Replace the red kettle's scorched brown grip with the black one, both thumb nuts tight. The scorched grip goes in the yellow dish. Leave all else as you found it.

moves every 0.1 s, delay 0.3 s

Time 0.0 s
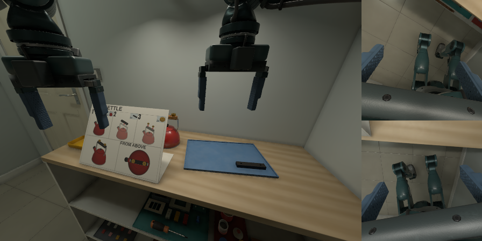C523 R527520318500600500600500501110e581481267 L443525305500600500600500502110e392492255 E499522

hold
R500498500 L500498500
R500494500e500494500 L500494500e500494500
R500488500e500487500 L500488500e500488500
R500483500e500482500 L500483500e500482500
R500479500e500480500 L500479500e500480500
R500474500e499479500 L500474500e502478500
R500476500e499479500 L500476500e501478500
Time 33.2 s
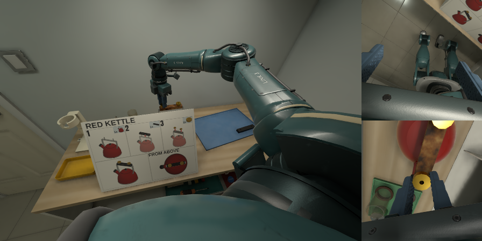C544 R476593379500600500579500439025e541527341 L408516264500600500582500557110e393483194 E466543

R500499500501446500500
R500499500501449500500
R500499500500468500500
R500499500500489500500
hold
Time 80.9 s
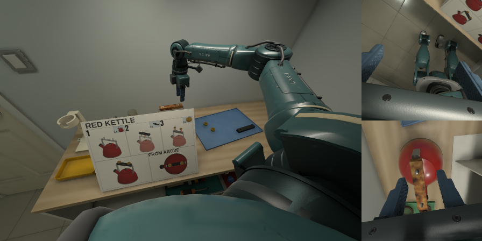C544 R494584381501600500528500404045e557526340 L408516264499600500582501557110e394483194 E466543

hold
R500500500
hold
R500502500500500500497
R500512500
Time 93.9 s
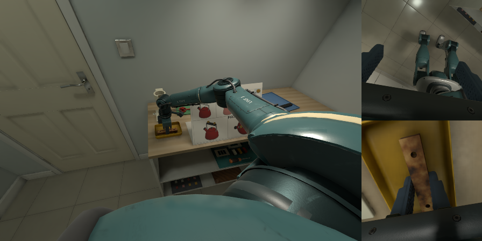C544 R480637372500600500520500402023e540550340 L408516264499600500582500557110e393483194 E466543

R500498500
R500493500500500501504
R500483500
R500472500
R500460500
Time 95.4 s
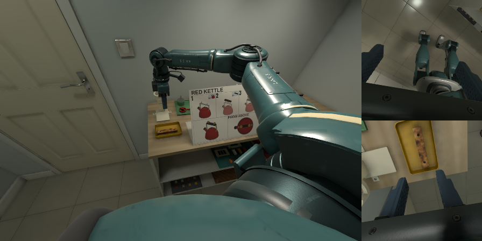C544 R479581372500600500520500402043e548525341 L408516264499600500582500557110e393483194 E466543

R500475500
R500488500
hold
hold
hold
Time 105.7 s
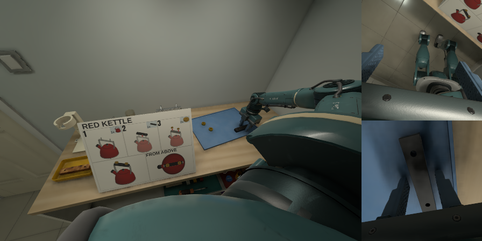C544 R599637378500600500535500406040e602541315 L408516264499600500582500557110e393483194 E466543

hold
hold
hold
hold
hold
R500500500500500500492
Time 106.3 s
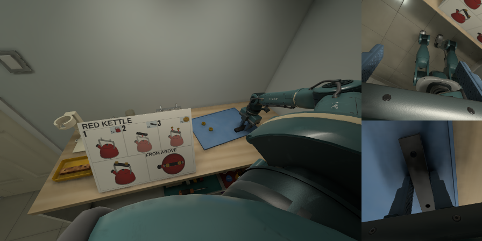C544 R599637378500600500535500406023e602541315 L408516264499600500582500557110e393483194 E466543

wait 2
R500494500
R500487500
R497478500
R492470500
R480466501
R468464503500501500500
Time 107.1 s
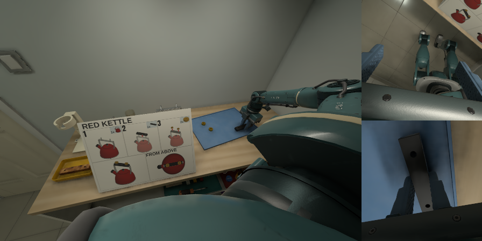C544 R598631378500600501535500406023e604539312 L408516264499600500582500557110e393483194 E466543

R460463504499502500500
R457464503499502500500
R455464503
R455466502500501500500
R451469501500502500500
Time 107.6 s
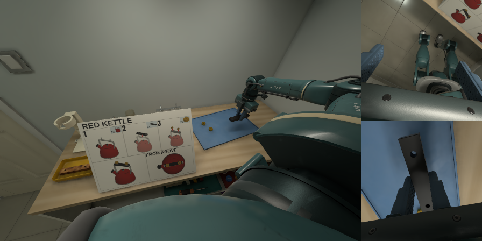C544 R580611380500600500533500406023e605538311 L408516264499600500582501557110e393483194 E466543

R450472499500502500500
R449474499
R449474499500502501500e478492521 Le500500500
R449474499
R449475498500501500500
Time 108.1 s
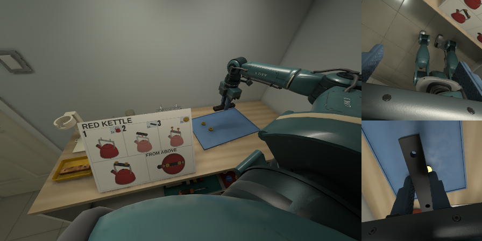C544 R553595380500600501531501405023e598537319 L408516264499600500582501557110e393483194 E466543

R448482495499502500500
R447488492
R446495489500501500500
R445502486500502500500e467493516
R445505484e465495515
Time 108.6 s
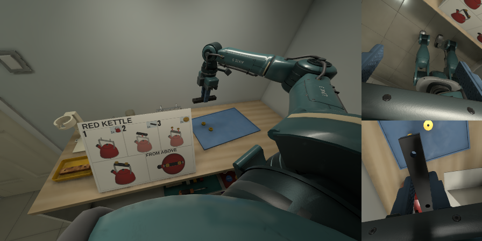C544 R524583378500600500527500404023e583532331 L408516264499600500582501557110e393483194 E466543

R444505484500502501500e462498514
R445506484
R449506485500501500500
R461504489500501500500
R475502493
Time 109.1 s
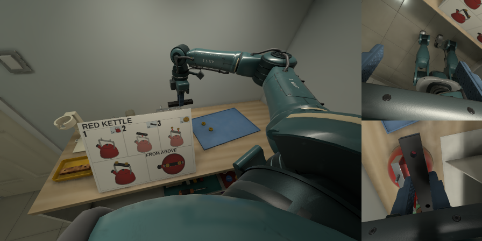C544 R493585370500600500524500403023e562530339 L408516264499600500582501557110e393483194 E466543

R488501496
R497500499
hold
hold
hold
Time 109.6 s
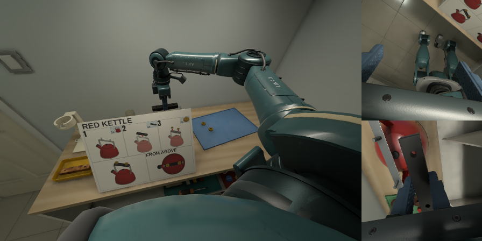C544 R481587366500600500523500403023e552531341 L408516264499600500582500557110e393483194 E466543

hold
R501500500
hold
R501500500
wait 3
R501500506
R502500514
R503500522
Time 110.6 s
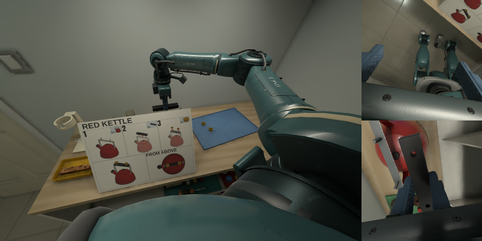C544 R481587366500600500523500403023e552531341 L408516264499600500582500557110e393483194 E466543

R503501527501501501500
R503504525
R503506520
R501506511
R500506504
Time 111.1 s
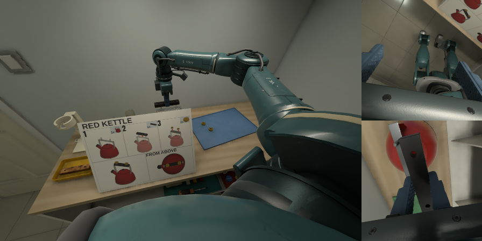C544 R483587376499600500522500403023e549532341 L408516264499600500582500557110e393483194 E466543

R500504500
hold
hold
hold
R500501500
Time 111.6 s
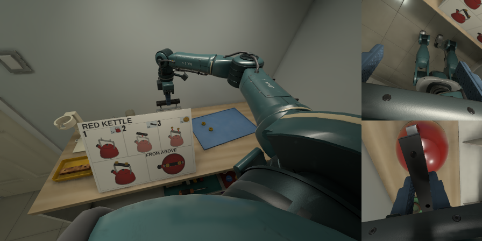C544 R483590381499600501522501403023e548533341 L408516264499600500582500557110e393483194 E466543

R500503500
R500504500
R500504500
R499504500
R499505500
R500506500
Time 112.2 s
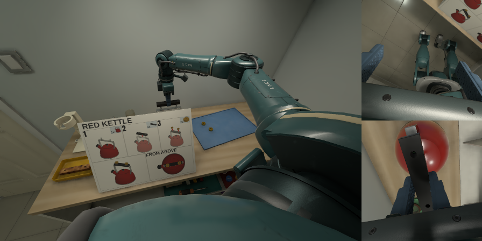C544 R483592380499600501522501403023e548534341 L408516264499600500582500557110e393483194 E466543

R500507500
R500508500
R500508500
R500508500
R500507501
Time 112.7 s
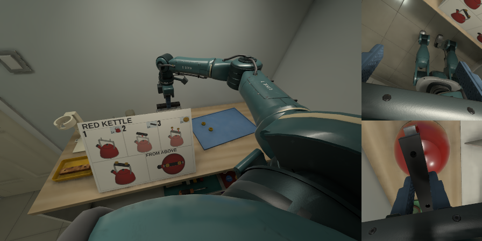C544 R483596381499600501522501403023e548535342 L408516264499600500582500557110e393483194 E466543

R500505500
R500504500
R500505500
R500505500499500500500
hold
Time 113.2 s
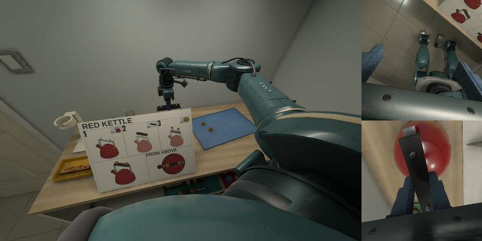C544 R483598381500600501522501403023e548536342 L408516264499600500582500557110e393483194 E466543

hold
R500500501
hold
hold
hold
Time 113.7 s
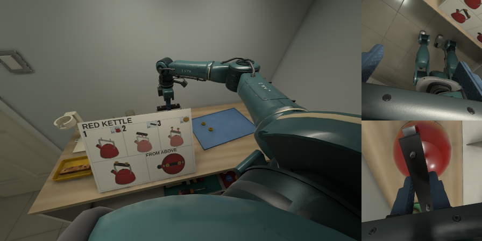C544 R483598381500600501522500403023e547536342 L408516264499600500582500557110e393483194 E466543

R500503500500500500510
R500504499500500500516
R500501499
R500493500500500500506
R501481500
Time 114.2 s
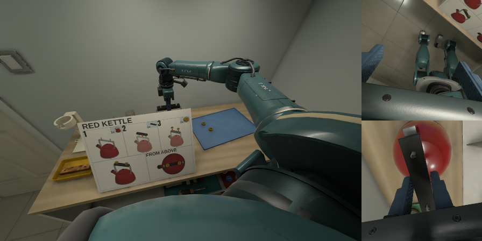C544 R483599381500600500523500403036e547537342 L408516264499600500582500557110e393483194 E466543

R504472500500499500500
R516473500500496500500
R530478501500492500500
R545485503500488500500
R553492503500485500500
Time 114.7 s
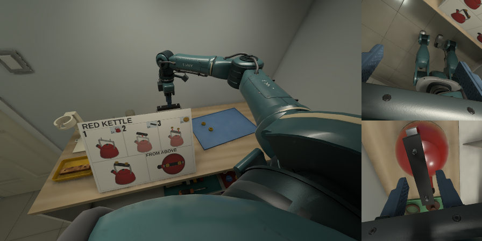C544 R486589381500600501525501403042e551533341 L408516264500600500582500557110e394483194 E466543

R555500501500484500500
R554508499499484500500
R551520496499485499500
R548529494500485499500
R547533493500484500500
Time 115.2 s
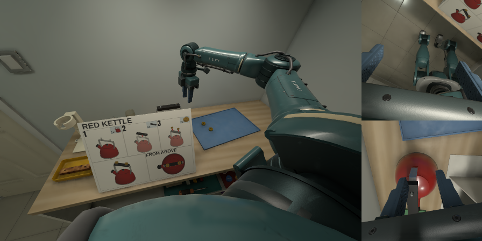C544 R514586381499600500551501414042e574533335 L408516264500600500582500557110e393483194 E466543

R546535493500484500500
R538541494500484500500
R528545494500484500500
R519549495500485500500
R513551495500486500500
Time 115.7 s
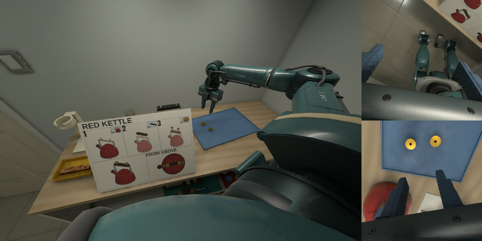C544 R539605378499600500574500433042e592538325 L408516264500600500582500557110e393483194 E466543

R508541496500489500500e497506502
R505526498500493500500e496503503
R502512499501496500500e498500502
hold
hold
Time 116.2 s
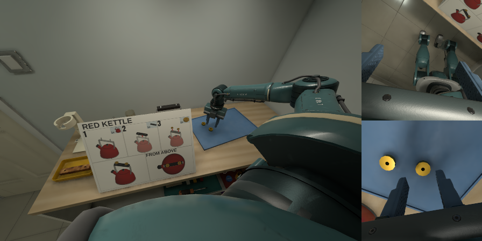C544 R546628375499600499588500452042e592542324 L408517264499600500582501557110e393483194 E466543

hold
R500507500500501499495
R500514500500500499493
R500514500
R500510500
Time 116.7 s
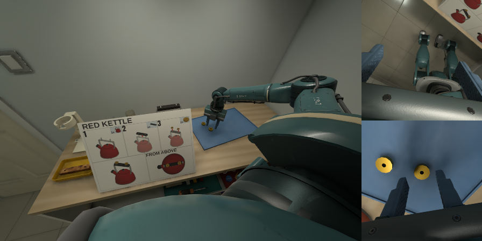C544 R547630375500600500588500453037e592542325 L408517264499600500582500557110e393483194 E466543

R500507500
R500506500
R500504500
hold
hold
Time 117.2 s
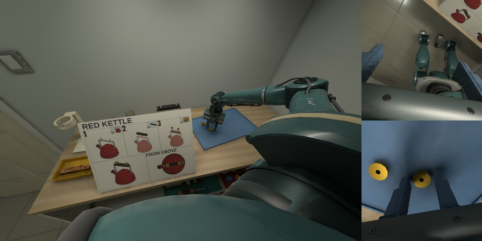C544 R547636375500600500589500453035e590544326 L408517264499600500582500557110e393483194 E466543

R500500500500500500483
hold
hold
hold
hold
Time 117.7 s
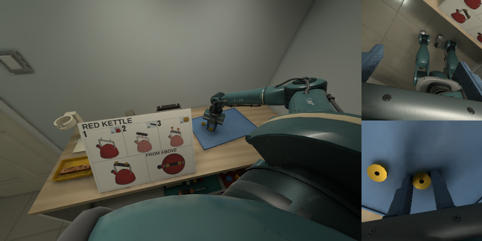C544 R547636375500600500588500453026e590544326 L408517264499600500582500557110e393483194 E466543

hold
R500496499500500500490
R500489500
R499477501500498500500
R497467502500495500500
R494457504500489500500
R492451505499484500500
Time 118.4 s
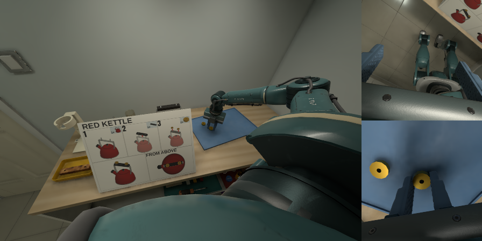C544 R547631375500600500589500455025e592543325 L408517264499600500582500557110e393483194 E466543

R489450505499482500500
R485450506500481499500
R477457506500481499500
R467462506500481500500
R460467505500481500500e473489517
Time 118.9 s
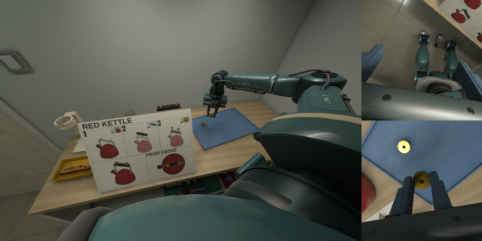C544 R541605378500600500598500482025e593538324 L408517264499600500582500557110e393483194 E466543

R456469504500481500500
R454470505500481500500
R453474504500481500500
R451481502500481500500
R449489499501481500500
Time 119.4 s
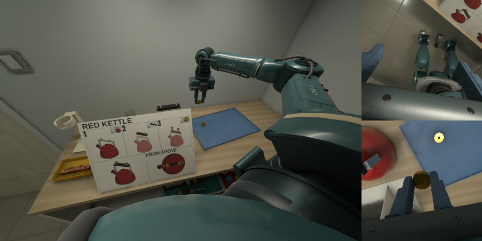C544 R519586381500600500598500519025e578533334 L408516264499600500582500557110e393483194 E466543

R448498497501481500500
R446503495500481500500
R447505495500482500500
R450504495500483501500
R463503497501487501500
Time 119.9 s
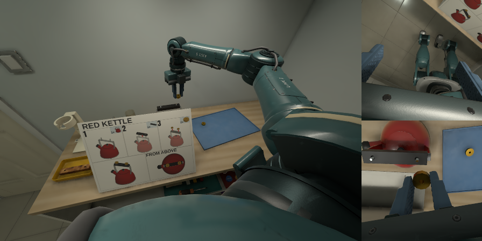C544 R490581380501600500584499554025e554530341 L408516264499600500582501557110e393483194 E466543

R477502498501492500500
R490501499500496500500
R497500500
hold
hold
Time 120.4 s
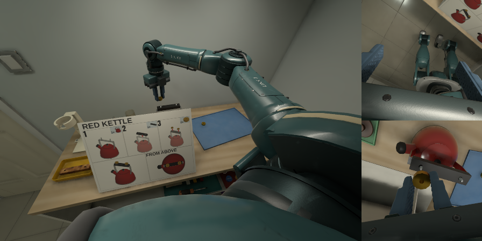C544 R473583379501600500571499570025e538531341 L408516264499600500582500557110e393483194 E466543

R501503500
R502508499
R502513499
R501514500
R501511500
R500507499
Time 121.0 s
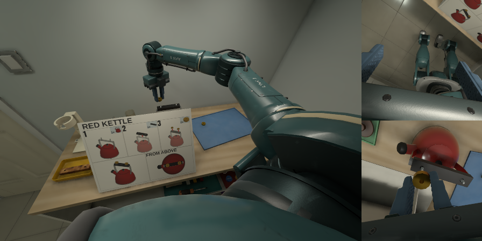C544 R473585378500600500571500570025e539532341 L408516264499600500582500557110e393483194 E466543

R500503499
hold
hold
R500501500
R500503501
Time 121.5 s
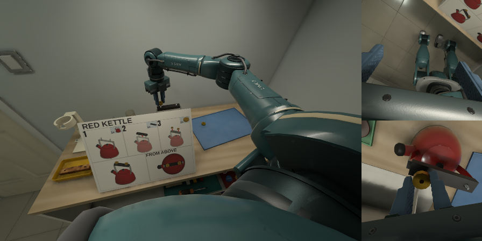C544 R473589378500600500571500570025e539534342 L408516264499600500582500557110e393483194 E466543

R500504501
R500505500
R500505500
R500504500
R500504500
R500504500
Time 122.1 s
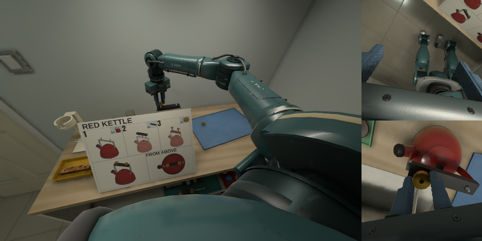C544 R473591378500600500571500570025e539535342 L408516264499600500582500557110e393483194 E466543

hold
hold
R500500500
hold
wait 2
R500502500500525500504
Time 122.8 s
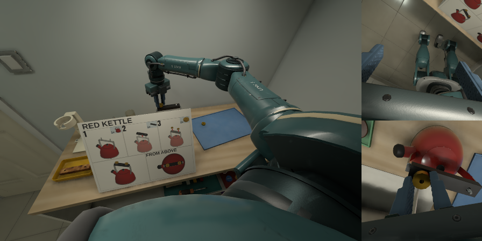C544 R473592378500600500571500570025e539535342 L408517264499600500582500557110e393483194 E466543

R500503500500550500500
R500504500500558500500
R500504500500559500500
R500504500499559500500
R501504500499558500500
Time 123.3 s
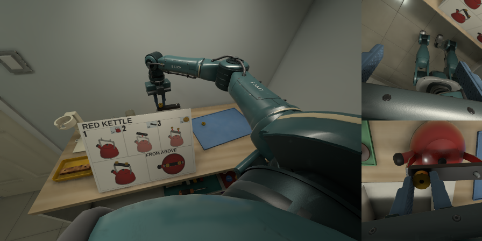C544 R473592378500600500598500519025e539536342 L408516264499600500582500557110e393483194 E466543

R501505500499559500500
R501505500500560500500
R501505500500559500500
R501505500499559500500e500500501
R501505500499560500500e500499500
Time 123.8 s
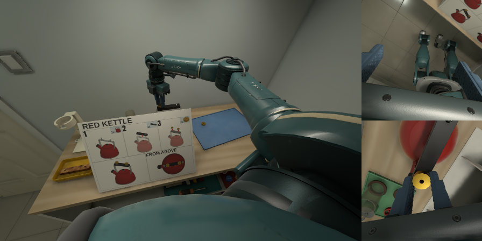C544 R473592379500600500560500420025e539536342 L408517264499600500582500557110e393483194 E466543

R501505500499559500500e500500501
R501505500499559500500e500502499
R501504500499559500500e500501500
R501504500499558500500
R501504500499558500500
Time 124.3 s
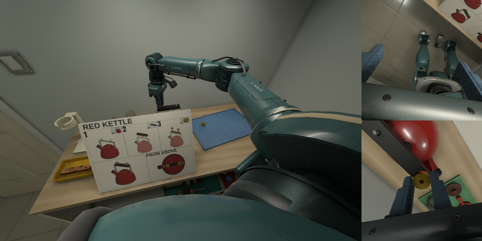C544 R473593379500600500453500412025e539536342 L408517264499600500582500557110e393483194 E466543

R501504500499560500500
R500504499499559500500
R500504499499559500500
R500504500499559500500
R500504500499559500500
